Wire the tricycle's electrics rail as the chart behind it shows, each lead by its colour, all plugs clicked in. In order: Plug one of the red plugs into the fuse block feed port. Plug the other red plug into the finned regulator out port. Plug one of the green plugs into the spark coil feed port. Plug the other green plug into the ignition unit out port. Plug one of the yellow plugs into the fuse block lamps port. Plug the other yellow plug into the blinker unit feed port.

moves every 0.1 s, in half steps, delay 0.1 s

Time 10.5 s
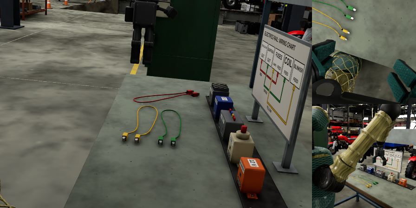C519 R494549485500600500503500400112e413441411

hold
B500500502
B500500508
B500500517
R500500502 B500500526
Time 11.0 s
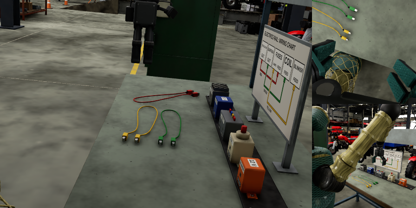C519 R494549488500600500504500400112e414441412

R500500504 B500500534
B500500541
B500500548
R502500504 B500500555
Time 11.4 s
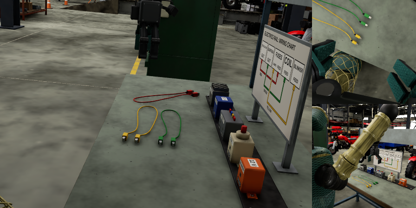C519 R496549503500600500513500401112e424441421

B500500562
B500500567
B500500572
B500500576
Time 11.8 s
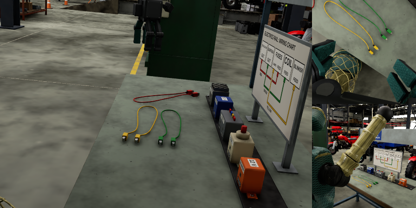C519 R496549538500600500534500406112e440441440

B500500578
R498500502 B500500580
B500500582
B500500583
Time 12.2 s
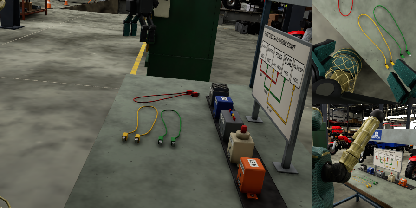C519 R486549577500600500555500417112e455441468

B500500582
B500500581
B500500579
B500500575
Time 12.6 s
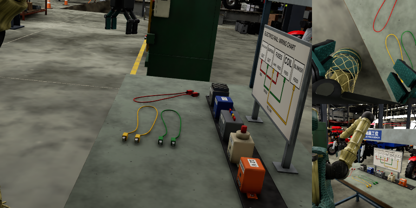C519 R466549614500600500574500433112e463441501

B500500571
B500500567
B500500561
B500500555
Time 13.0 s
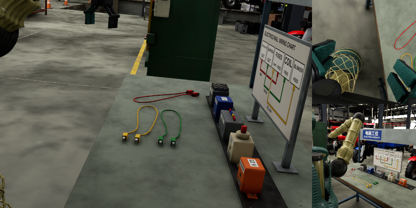C519 R442549640500600500587500450112e463441530

R500498498 B500500548
B500500540
B500500533
R502500498 B500500525
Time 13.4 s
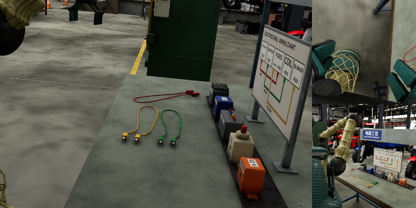C519 R424549654500600500593500462112e460441549

B500500517
R502500498
hold
hold
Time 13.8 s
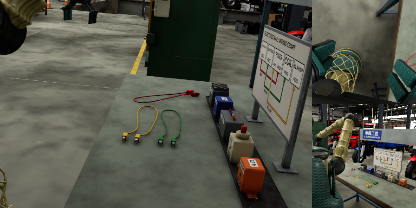C519 R419549658500600500594500466112e458441556

hold
hold
R518502497500502502460
R541508493502506504460
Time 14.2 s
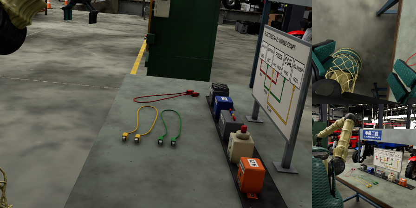C519 R419549658500600500594500466112e458441556

R569516488503510506460
R592524483503512506460e559530461
R604530482503512506476e568540457
R608534483503514508500e566542455
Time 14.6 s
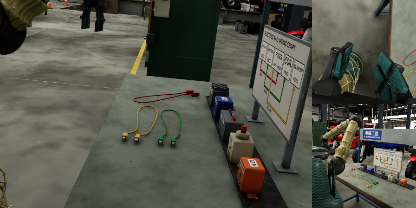C519 R433552655496600502592505460056e467445549

R606536483503514508500e562544457
R604536482503514506500e558544457
R606538483505514506500e554546456
R608538483505514506500e552548456
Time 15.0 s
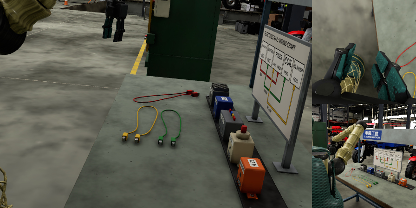C519 R457560651490599506586512451046e481455539

R608540483505514506500e550550458
R606540483505516506500e547552462
R606540483505516506500e543552463
R604540484505514506500e541554465
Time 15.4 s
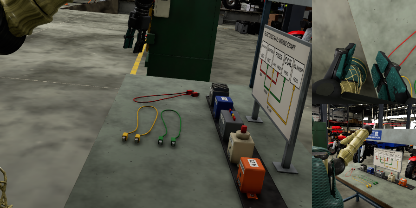C519 R483570647484598512579520441046e493466530

R604542484505514506500e539556469
R604544484505514506500e536556471
R606544485506514504500e534556473
R604544484508514505500
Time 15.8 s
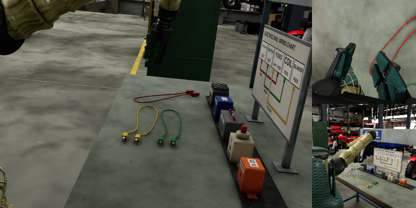C519 R507579643480596518571527435046e502479522

R602546484508516505500
R603548486508516505500
R601548488506514504500e525560490
R599550488506514504500
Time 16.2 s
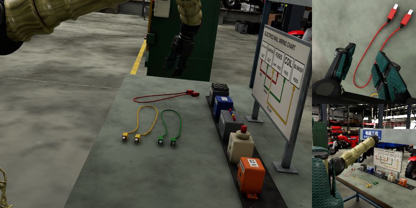C519 R530589640478594525562534429046e508491518

R595554490508512505500
R583552493508510505500
R554544498506508502500
R528532502
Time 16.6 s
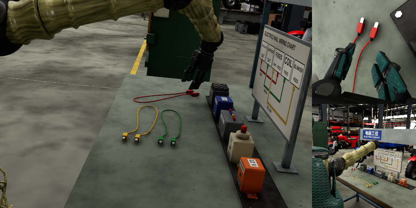C519 R549601638476592531554540426046e512504519

R506514504502500498500
hold
hold
R490494505
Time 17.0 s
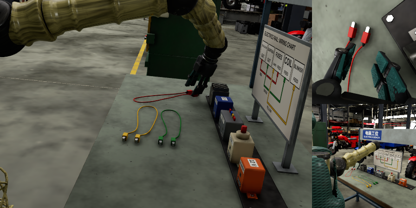C519 R552605638476591533553541426046e513506520

hold
R490502505500500500472
R487510507500502500500
R485518511
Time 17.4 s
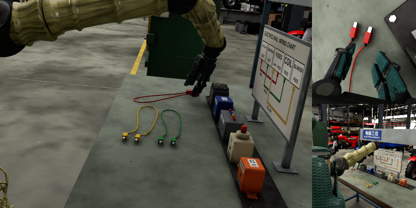C519 R551605639476591533553541426041e513505521

R485526513500502498500
R487530513
R491528509500502500500
R496524506e506524504
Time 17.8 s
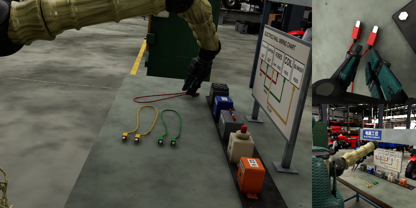C519 R548609642477592533553540425018e513506524

R500520502e506522502
R502516500e504514504
R502510502e500504500
hold
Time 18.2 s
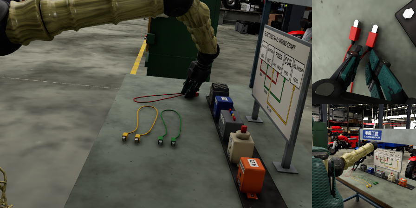C519 R547614643477591533552540425018e513509526

R496500502
hold
hold
hold
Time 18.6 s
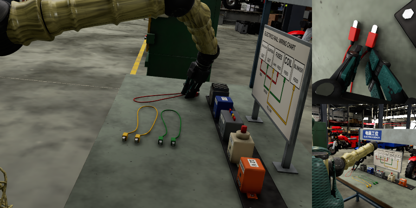C519 R547614643477592533552540425018e513509526

hold
hold
hold
R500494498
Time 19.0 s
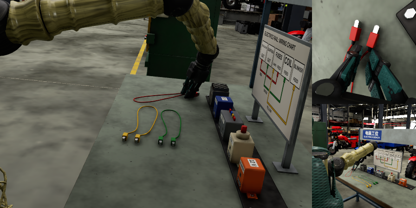C519 R547614643477592533552540425018e513509526

R500490498
R502490498
R504496496
R502500498
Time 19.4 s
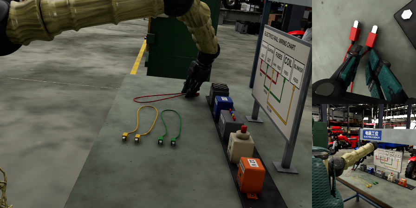C519 R548613643477591533552540425018e513509525

R500504500
R498506500
R498504500
hold
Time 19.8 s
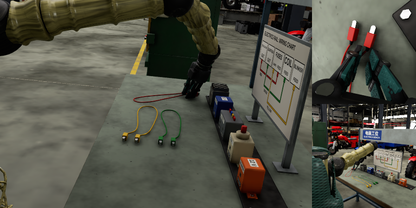C519 R548614642477591533552540425018e514509525

hold
R500500500500502500482
R498502502
hold
hold
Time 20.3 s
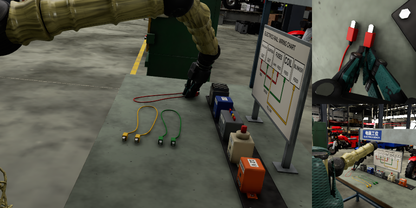C519 R548614642477591534551540424007e514509525

hold
R498500500500498500500
R498496500
R498488502
R498478502
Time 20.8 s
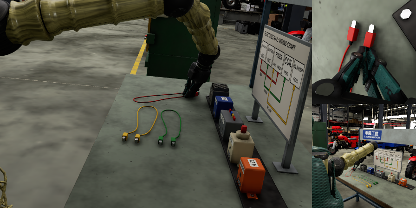C519 R548614642477591534552541425006e514509525

R498468500
R498466498
R498470498
R498482500
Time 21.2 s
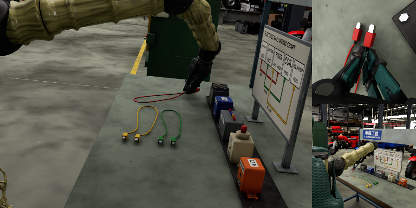C519 R548608642477591534552541425006e513507524

hold
hold
hold
hold
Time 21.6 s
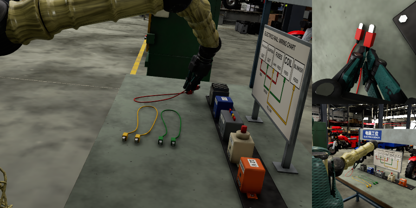C519 R548606642477591533552540425006e513506524

hold
R498496502
R496494504
R494496503
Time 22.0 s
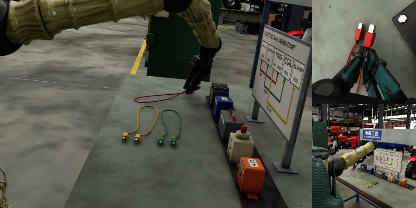C519 R548606642477591533552541425006e513506524

hold
hold
R498498500
R498498498
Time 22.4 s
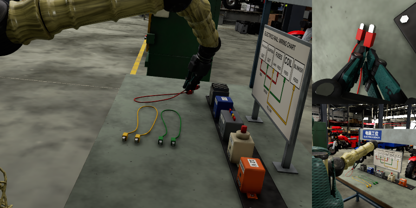C519 R548606643477591533552540425006e513506524

R497490486494504496500
R494478469489510491500e491466483
R491472443479516486500e486454469
R487478417469520481500e479436468
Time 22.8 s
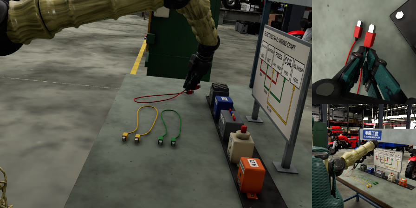C519 R548604640481593531550536421006e512502522

R484482398464522479500
R483484386457524480500
R484488376455528482500e452406518
R484492376453528482500e451416530
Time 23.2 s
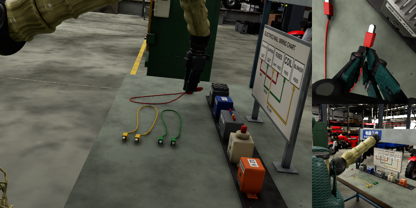C519 R545601618498600509539509408006e505484517

R484496376451528484500e454432544
R488498377451528486500e460446553
R490502377451528490500e467462556
R494504375450528494500e475474560
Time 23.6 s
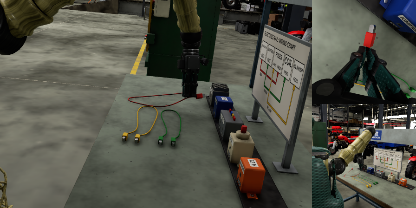C519 R542600592508597475518474405006e494468523

R498508375450528496500e481488563
R494508377450528498500e489500559
R492504379450526498500e497512558
R494506379452522500500e505524557
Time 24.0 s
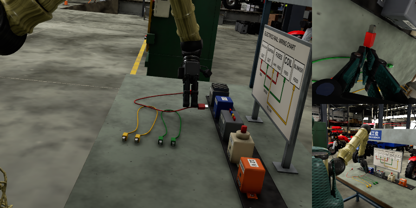C519 R541602565502582442498442418006e490465535

R501512384454516502500e512536555
R509518390455510504500e516544553
R517518417464504503500e516548547
R520516449474500502500e517544538
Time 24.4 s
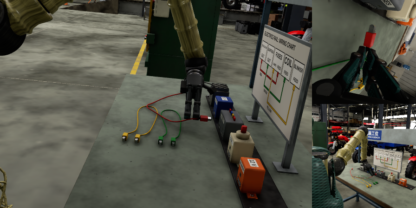C519 R541604540492558419490419442006e493471545

R512508477484500501500e512530525
R503502490
hold
hold
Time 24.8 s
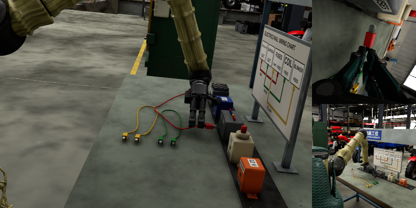C519 R544607533491547412491412454006e495477550

hold
hold
R500500500
R500500502
